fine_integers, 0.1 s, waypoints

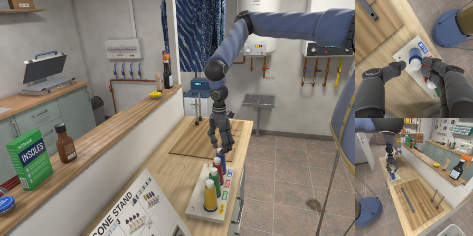R 576 -196 1017, 0 0 -100, -77 64 0, 38, tips 0 -31 177, 15 29 178, -15 30 178. Base. Camera 376 784 1600, 35 -85 -39, -94 -35 -7
57636,-19635,101679,13252,-28435,23,3762,0,-3053,17673,1517,2933,17825,-1517,2986,17835,0,0,0

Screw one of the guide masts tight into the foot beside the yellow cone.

57688,-19791,102433,13114,-28521,-11,3779,0,-3089,17682,1517,2933,17833,-1517,2987,17842,-5,9,1
